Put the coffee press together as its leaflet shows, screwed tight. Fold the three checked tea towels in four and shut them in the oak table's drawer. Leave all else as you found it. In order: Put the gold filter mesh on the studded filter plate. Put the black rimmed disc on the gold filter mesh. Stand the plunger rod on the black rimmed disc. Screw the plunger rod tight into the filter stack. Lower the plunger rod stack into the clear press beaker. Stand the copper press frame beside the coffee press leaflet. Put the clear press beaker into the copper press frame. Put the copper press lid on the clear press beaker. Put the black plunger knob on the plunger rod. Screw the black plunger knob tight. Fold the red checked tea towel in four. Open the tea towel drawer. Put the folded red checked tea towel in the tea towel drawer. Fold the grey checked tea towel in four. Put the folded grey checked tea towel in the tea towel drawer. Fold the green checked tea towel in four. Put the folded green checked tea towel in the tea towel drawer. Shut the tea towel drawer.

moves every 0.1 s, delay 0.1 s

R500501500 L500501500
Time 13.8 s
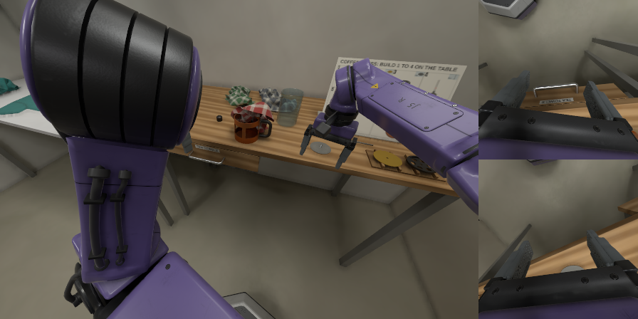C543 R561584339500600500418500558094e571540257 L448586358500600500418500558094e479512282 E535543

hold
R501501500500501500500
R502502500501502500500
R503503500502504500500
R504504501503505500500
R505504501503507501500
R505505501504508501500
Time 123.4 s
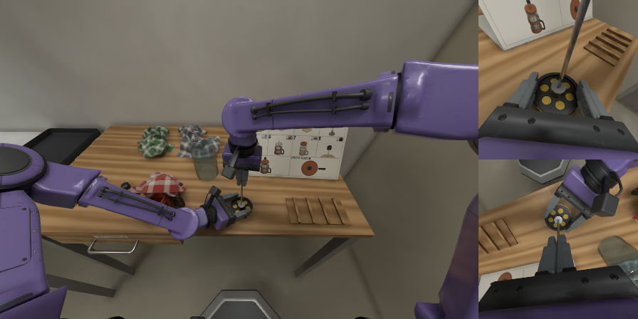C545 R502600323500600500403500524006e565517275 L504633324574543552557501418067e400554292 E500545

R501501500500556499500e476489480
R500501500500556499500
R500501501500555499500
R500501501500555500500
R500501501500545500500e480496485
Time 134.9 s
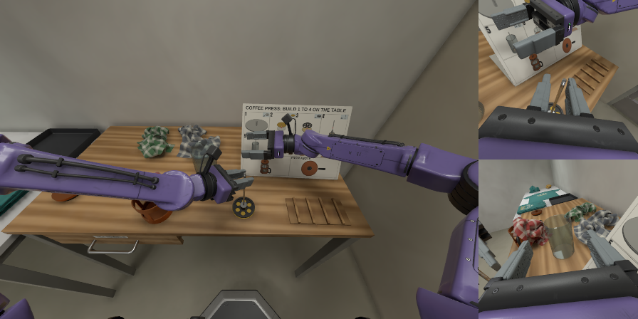C545 R505592359403517519519500598094e608558286 L507597326573544552558499419028e402526271 E500545

L506498499
L504498499
L502499500
hold
L500501500500501500472
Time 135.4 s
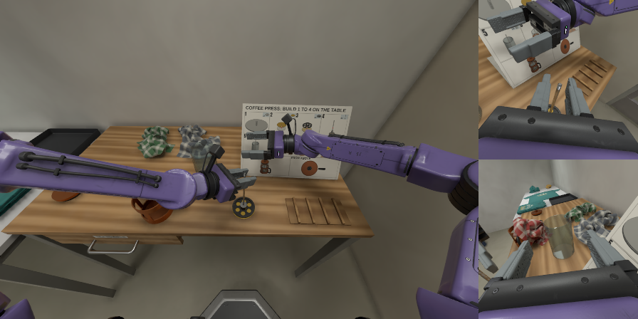C545 R505592359403517519519500598094e608558286 L508596325573544551558499418028e403525271 E500545

hold
hold
hold
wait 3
Le491510504
Le485518508
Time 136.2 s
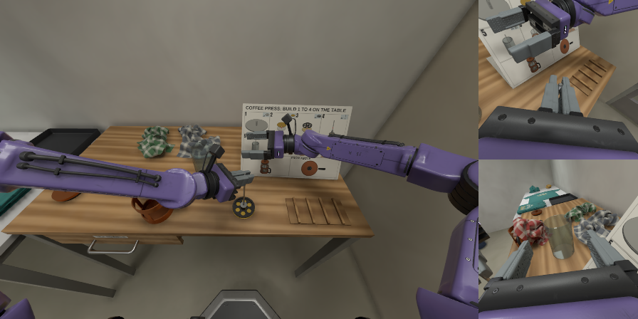C545 R505592359403517519519500598094e608558286 L508596325574544551557499418008e403526271 E500545

Le481525511
Le481526511
Le481529511
Le481531511
Le482533511
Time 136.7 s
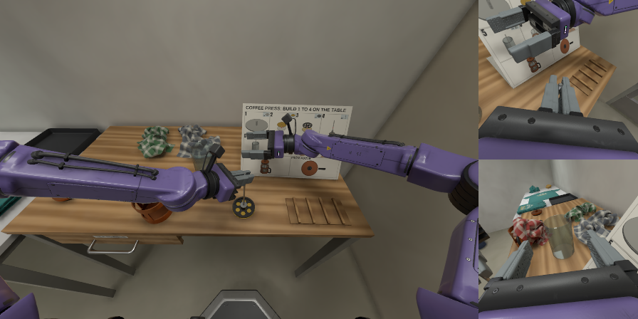C545 R505592359403517519519500598094e608558286 L508596325574544551557500418008e396535275 E500545

Le483536511
Le484538511
L499496500e485531506
L498487500
L498478500
